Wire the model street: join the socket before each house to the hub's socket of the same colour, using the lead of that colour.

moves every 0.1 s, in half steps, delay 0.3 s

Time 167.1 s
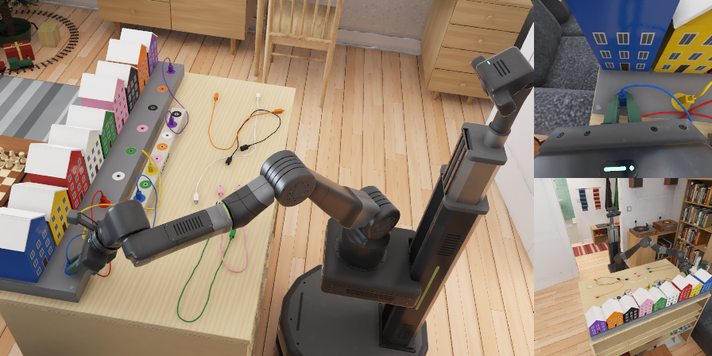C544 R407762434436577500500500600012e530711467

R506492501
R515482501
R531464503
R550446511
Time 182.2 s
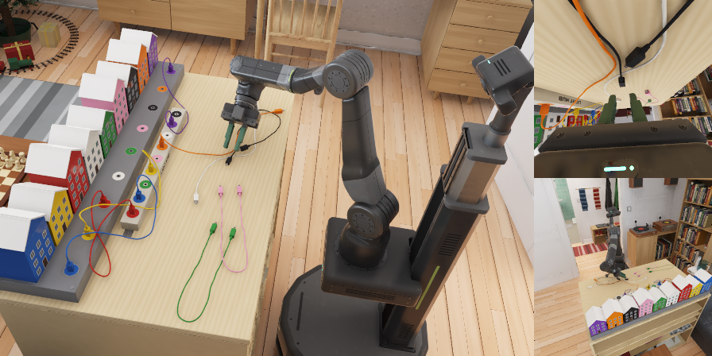C544 R494766549475564428595500468024e567682534

R498522490
R499510494
R501502496
hold
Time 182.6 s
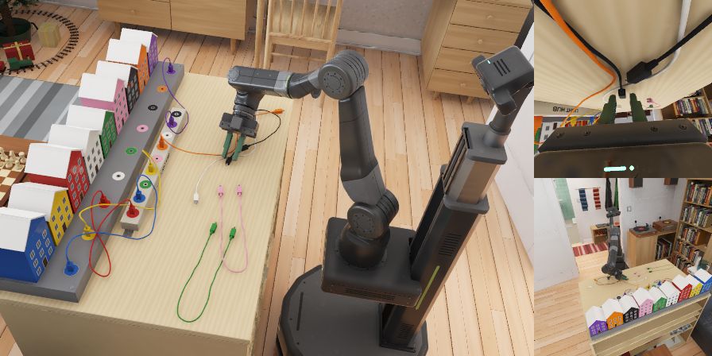C544 R493773546476564427595500468024e565683534

R502498500500500502476
hold
R501498498500500500500
hold
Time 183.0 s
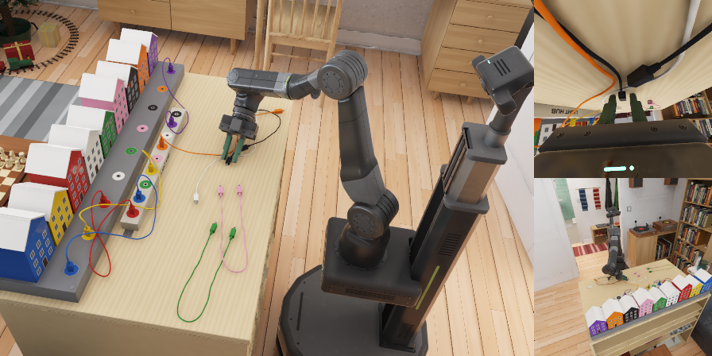C544 R493774546475564428595500468024e564683534

hold
R502500500
hold
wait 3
R502486500
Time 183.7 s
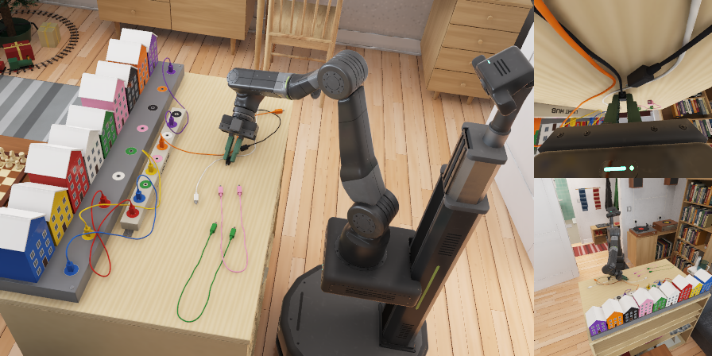C544 R493774546475564427595500468012e564683534

R500472500506500499500
R498454500525496492500
R495442503546488485500
R488438511564478483500
R481444523573468485500
R473456533574456491500
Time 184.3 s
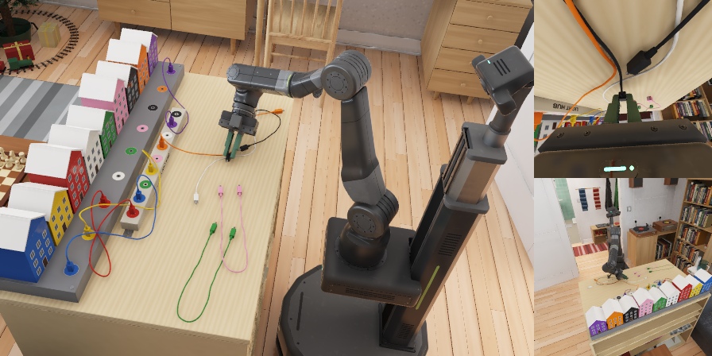C544 R493768546478570432595500469012e567681531

R468470540571448496500
R464484547566442503500
R460492550562438510500
R457498555557436516500
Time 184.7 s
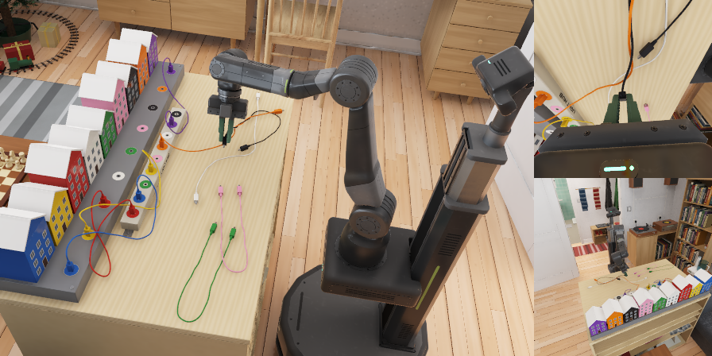C544 R489757551497596472600501491012e568679521

R456502559552432521500
R455504562545428526500
R453502564540426530500
R452502567530426530500
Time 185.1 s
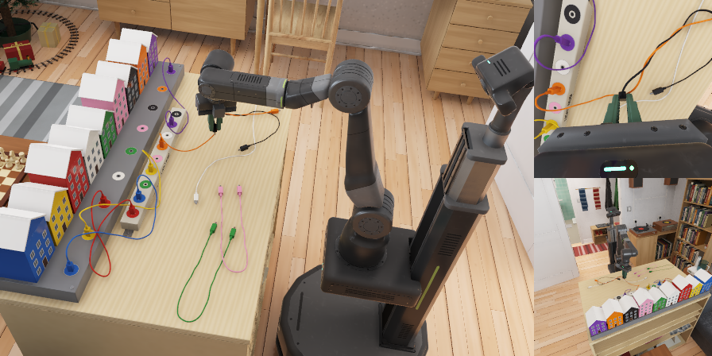C544 R480754561493599516594501535012e567679516

R450504567521424528500
R444508570514426525500
R437510574509432522500
R435518564506450515500
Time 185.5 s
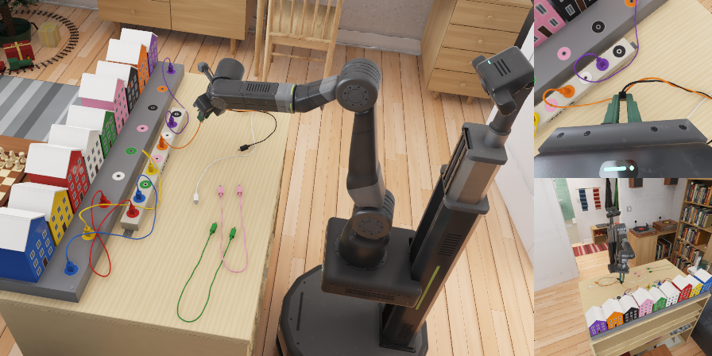C544 R469755574461587530562500578012e571678517

R437524547504472507500
R453524525501488504500
R472518511500496502500
R490508502
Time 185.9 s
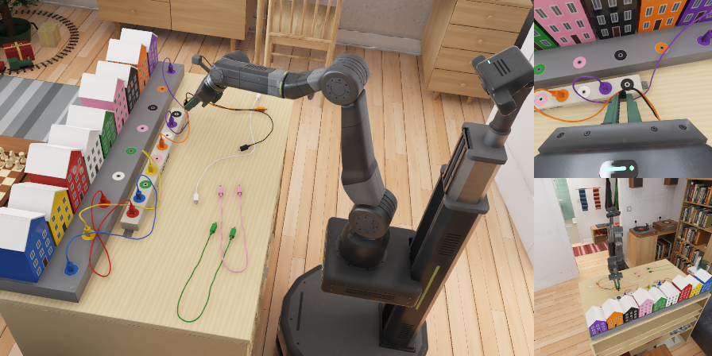C544 R456757589438577512520500598012e563682528

R498502499
hold
R501498498
hold
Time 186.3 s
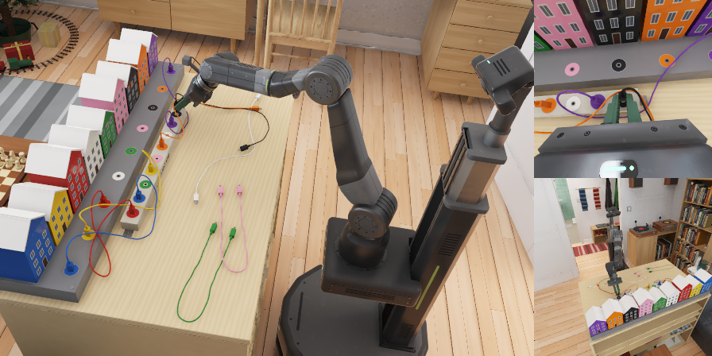C544 R449761593436577509514500599012e556686532

hold
R501502498
R501506498
R502510500
R502512500
R502516500
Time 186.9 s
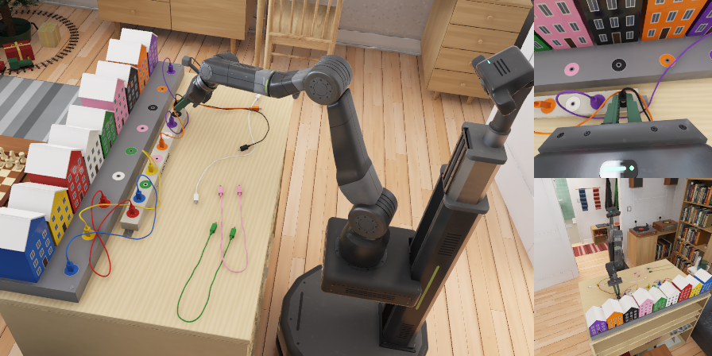C544 R449762593436577509514500599012e555687532

R501520498
R502526500
R502528500
R502522500
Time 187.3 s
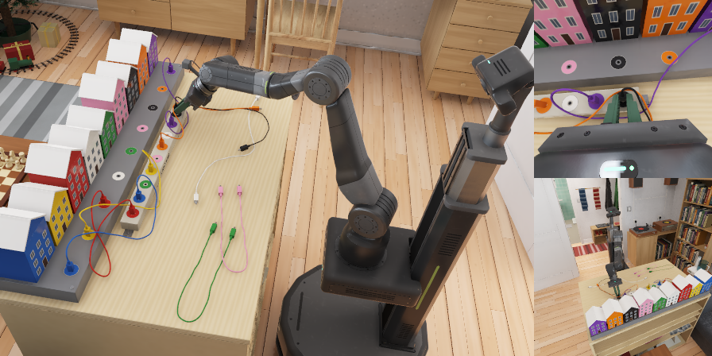C544 R449765593436576509514500599012e555687533

R502520500
R502510500
R502498500
R502496500
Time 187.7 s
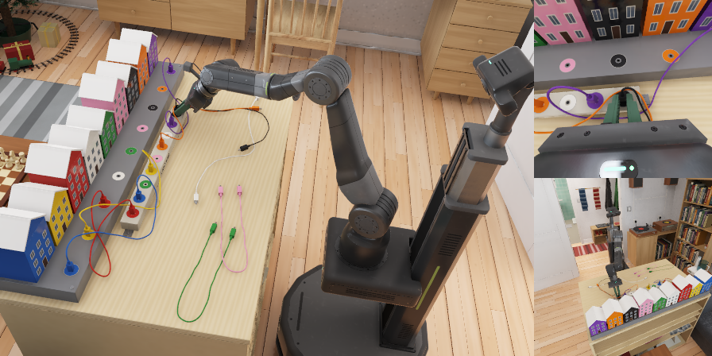C544 R449766593435575510514500599012e554687533

hold
hold
R502496500500500500512
hold
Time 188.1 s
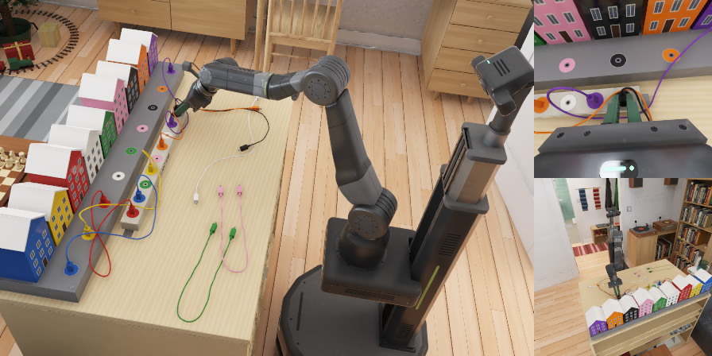C544 R449766593436577509514500599012e554687533

hold
hold
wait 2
R505494497
R512486497
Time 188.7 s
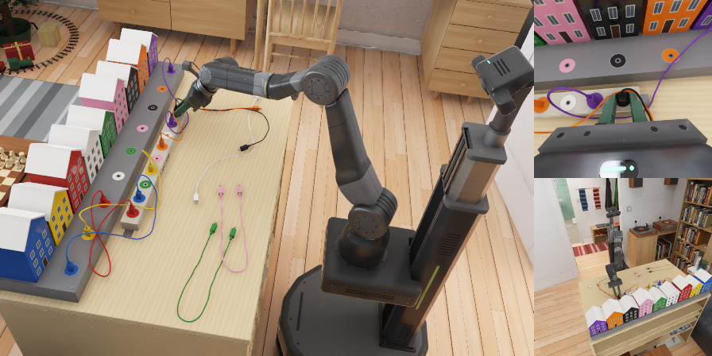C544 R449766593436577509514500599024e554687533

R519476495
R525470494
R525470494
R522476497
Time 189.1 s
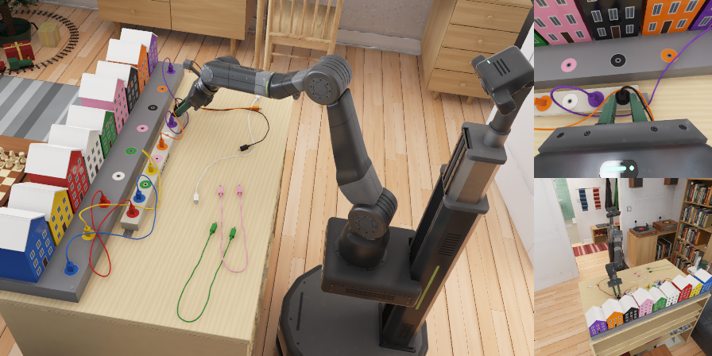C544 R450764593436577509514500599024e555687533

R514486497
R508492498
hold
hold
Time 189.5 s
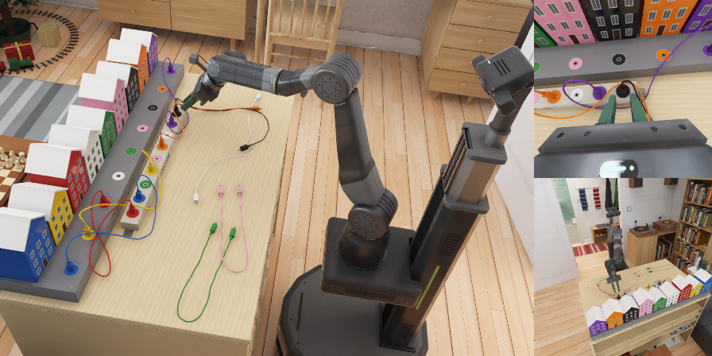C544 R455759592436577509514500599024e560684531

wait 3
R501500498e497490503
Re493480504
Re491474506
Re489472507
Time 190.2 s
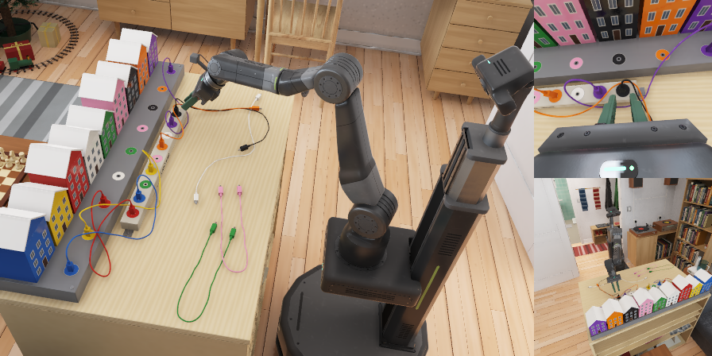C544 R455758592436577509514500599024e561684530

R502500500e489470507
Re487468507
Re487466507
Re485466508
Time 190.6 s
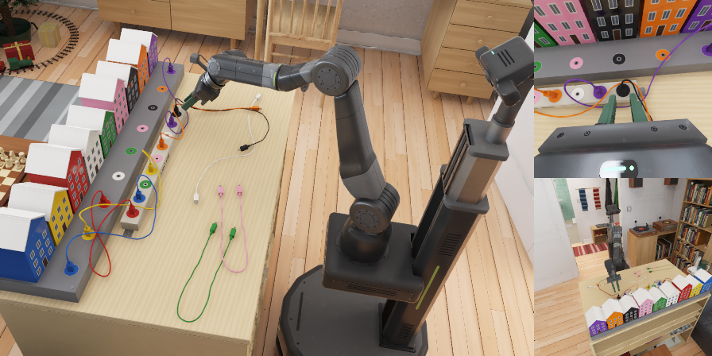C544 R455758592436577509514500599024e559679531

Re485468508
R501498498e487470507
Re487472507
Re489476507
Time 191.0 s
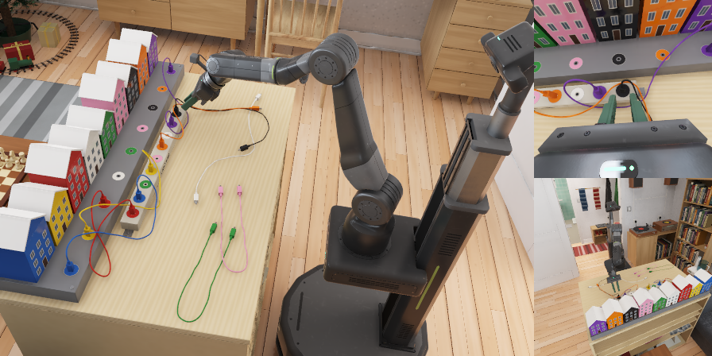C544 R455758592436577509514500599024e557672533

Re491482506
R504498499e495486503
R502496500e497492503
hold
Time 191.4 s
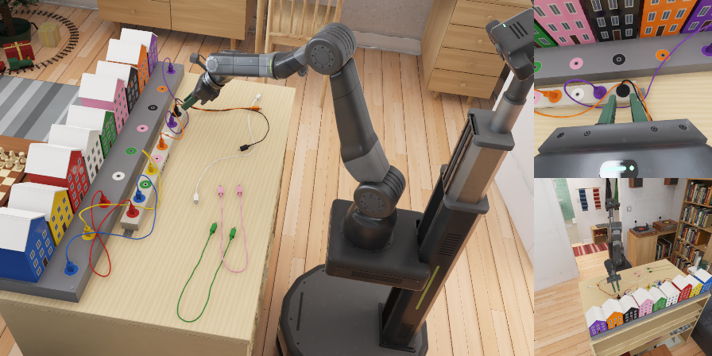C544 R455758592436577509514500599024e554666535

hold
hold
R504482499
R511468502
R543462517500498498500
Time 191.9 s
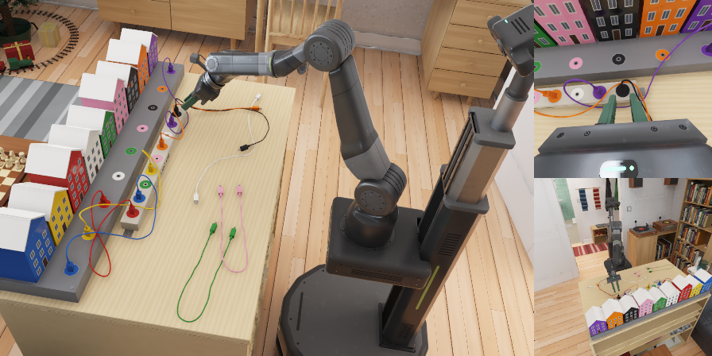C544 R455758592436577509514500599024e553664535

R575466532500496490500
R601476544498492476500
R614490549496488458500
R617498553495486435500
